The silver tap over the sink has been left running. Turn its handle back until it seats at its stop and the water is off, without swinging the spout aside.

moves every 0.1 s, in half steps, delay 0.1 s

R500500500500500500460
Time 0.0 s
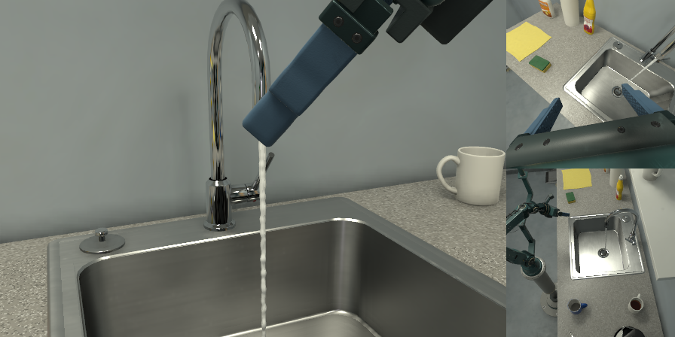C515 R507507336443573538535479591110

R504504514501500502460
R511508537503502501460
R518514562505502502500
R523520579508502503460
R526522591509504505474
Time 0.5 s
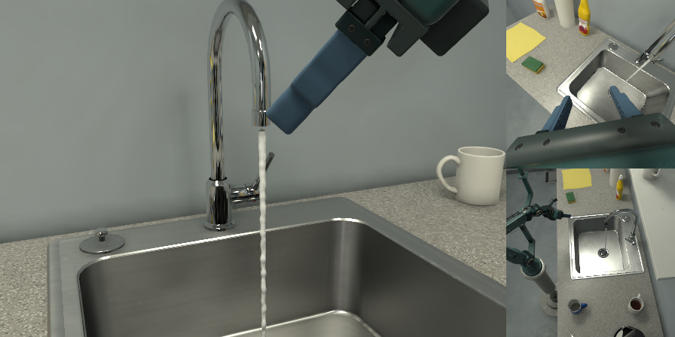C515 R510509345442571540536477591070

R526524597508504503500
R526526602508504503500
R527526604509504505500
R527526604509504505500
R526528606509504505500
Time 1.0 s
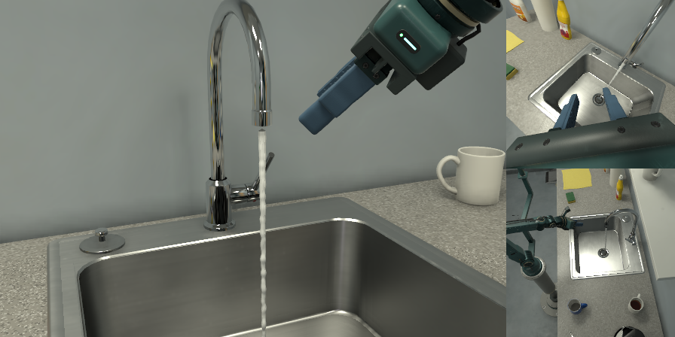C515 R516515370441566547539473588044

R522528608509504505500
R520530609509504505500
R518532608510504504500
R513532607510504504500
R509534607509504505500
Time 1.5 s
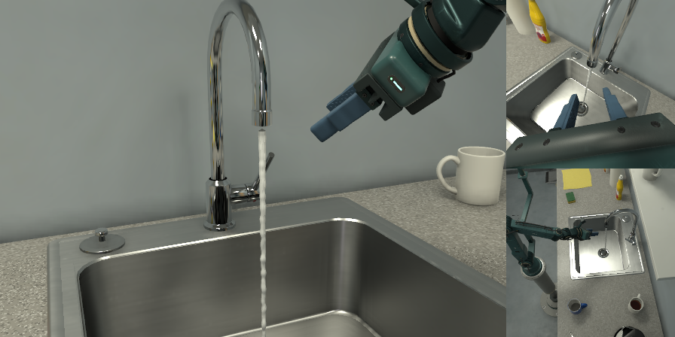C515 R522523396440560553543468584044

R502538606509504505500
R494540603509504505500
R482544601509504505500
R474546596508504503500
R461552593508504503500
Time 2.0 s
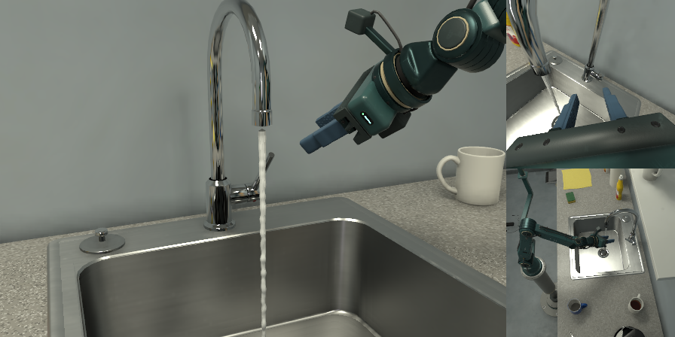C515 R520533423440553559547464581044

R451552584
R446550573503502503500
R449544563
R452540551
R460532539
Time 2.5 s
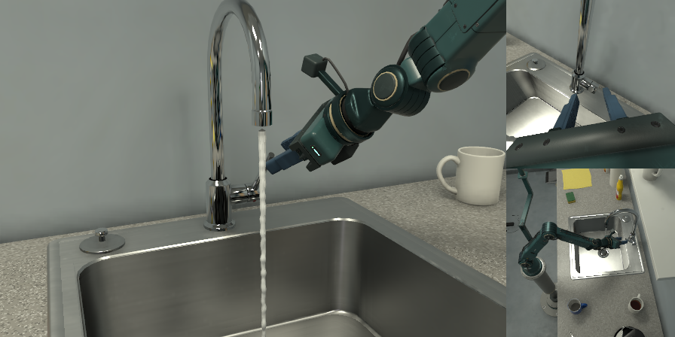C515 R509545442440550562549462579044

R471522528
R480514519
hold
R496502502
hold
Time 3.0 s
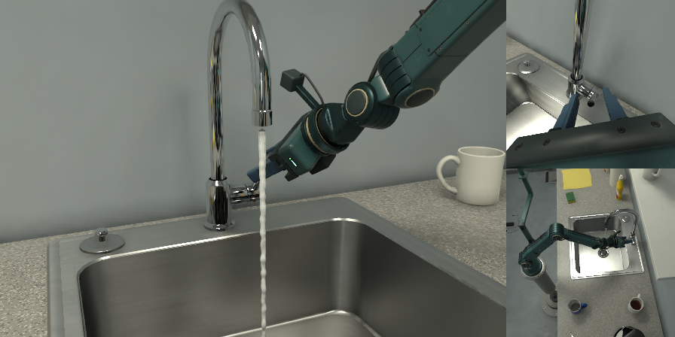C515 R503549447440550562549462578044

hold
R501498502500502500460
R503498501501502502460
R501498502501500502460
R501500502498500501500
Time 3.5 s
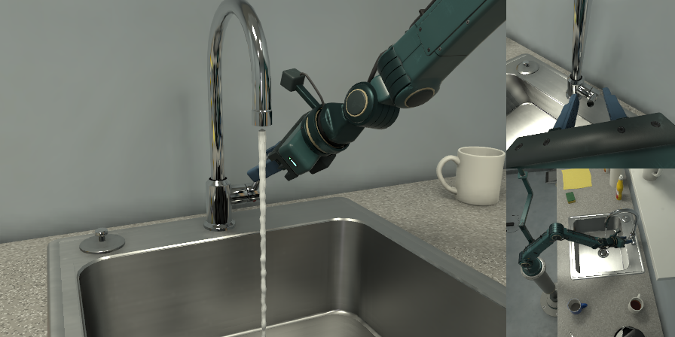C515 R504549447440550563550462578041

R499500503498500501470
R498498501497502503500
R496494506491504508500
R494490511485504515500
R489486520480504519500
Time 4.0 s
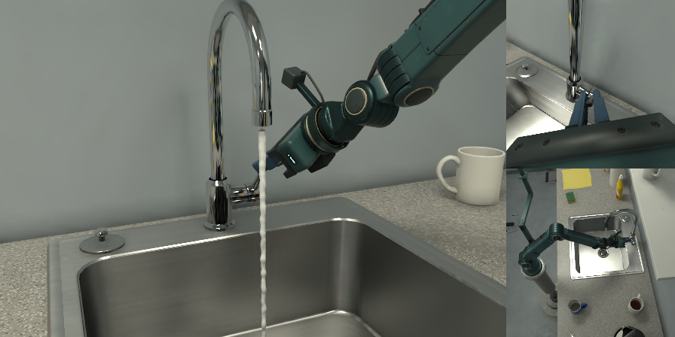C515 R503548448440550562553466578011

R488482527480502524500
R484482533480502524500
R482484538481502521500
R482490538479502511500
R484494535477500501500
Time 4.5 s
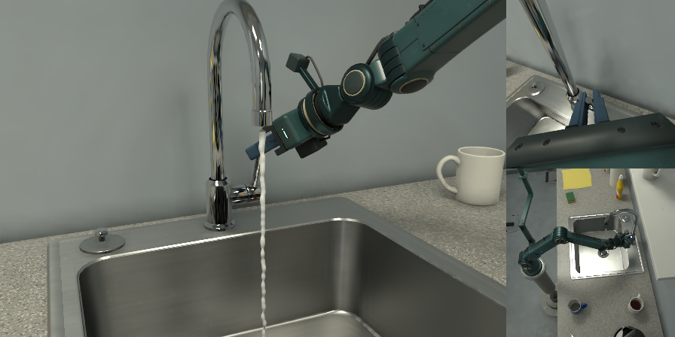C515 R500545455434552554558490581011

R487498530476500495500
R491500524480502493500
R493502518486502493500
R495502513491502495500
R498500510497502497500
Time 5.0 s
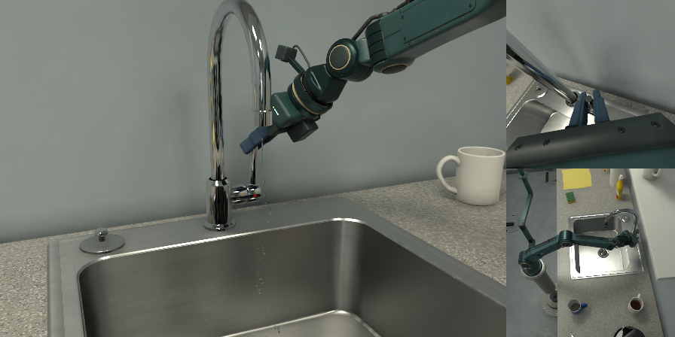C515 R498545459436564543558504581011

hold
hold
R497500508
R496500510
hold
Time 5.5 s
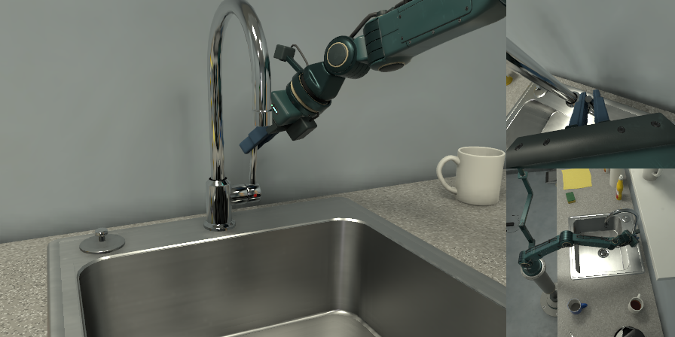C515 R498545460437565541558505581011

hold
R497500508502500499525
hold
hold
R497498508
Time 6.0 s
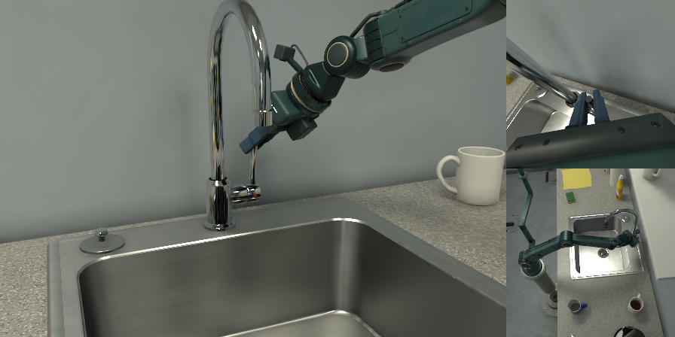C515 R498545460437565541558505581011

R499494507
R502488499
R514472492503502501500
R530456483505504502500
R551438472510506502500
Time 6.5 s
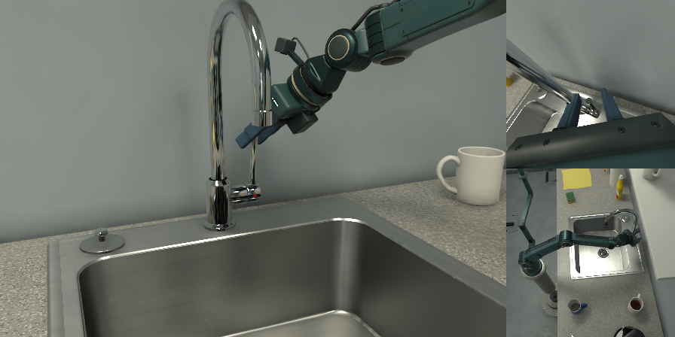C515 R499541460437565543559504581036

R566428461512506502500
R574424455512508503500
R574428453510508504500
R562444461508506503500
R544460470504502500500
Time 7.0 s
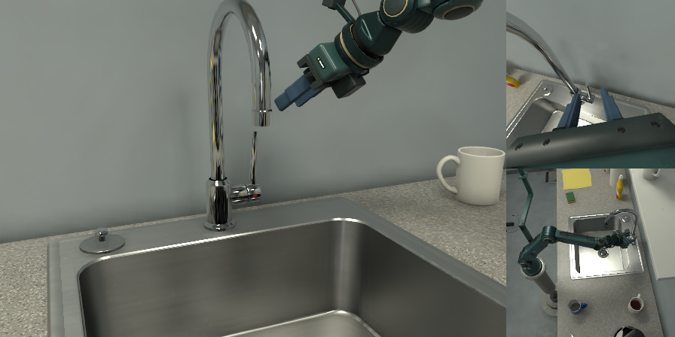C515 R516523450438558553564498577036

R524480485
hold
R500500500500500500500
hold
R500500500
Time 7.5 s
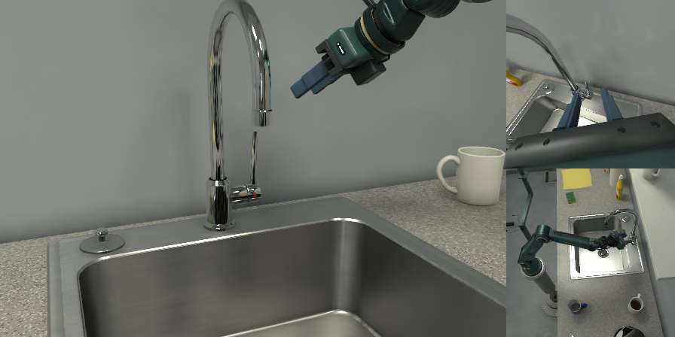C515 R520520447438557554564497577036

hold
hold
hold
hold
hold
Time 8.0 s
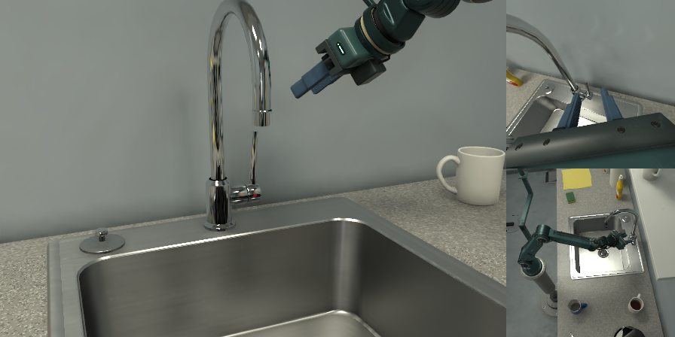C515 R520520447438557554564497577036

hold
hold
hold
hold
hold
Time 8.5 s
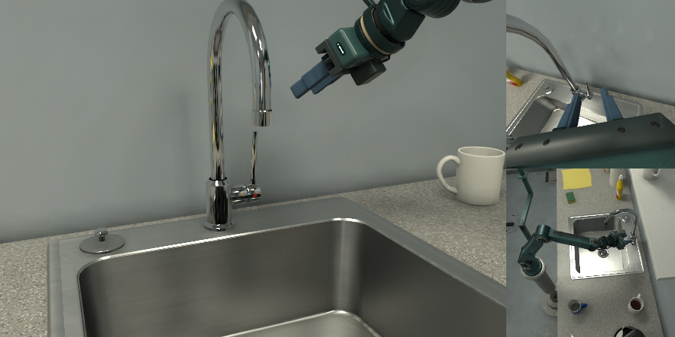C515 R520520447438557554564497577036

hold
hold
hold
hold
hold
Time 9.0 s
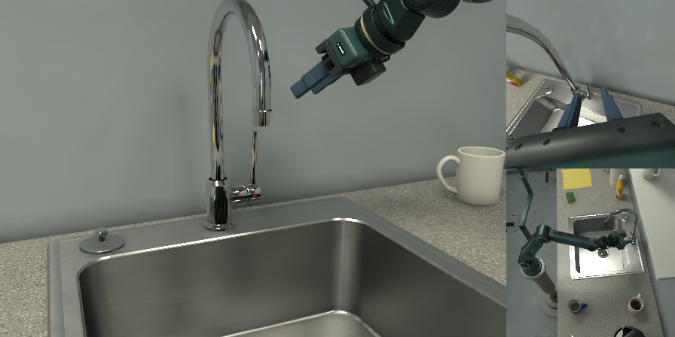C515 R520520447438557554564497577036

done
